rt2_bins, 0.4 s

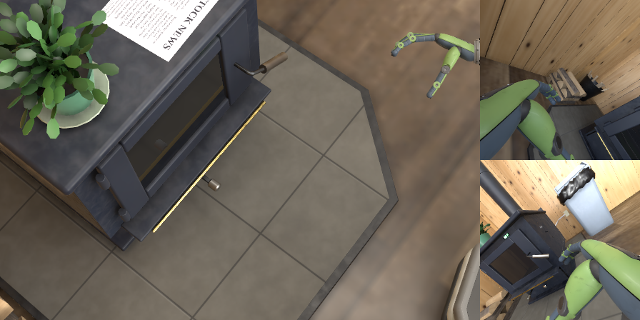R 324 -631 417, 86 41 -31, 46 -88 9, 118, tips 15 -27 141, 23 110 144, 6 110 144. L 668 99 441, 41 -84 -34, -87 -48 12, 118, tips 15 27 141, 23 -110 144, 6 -110 144. Camera 761 195 1996, 1 -38 -92, -99 11 -5

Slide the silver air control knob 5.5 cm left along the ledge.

0 159 143 119 129 134 113 66 128 140 129 128 114 128 128 114 128 128 128 128 128 128 128 0 128 128 128 128 128 128 128 128 128
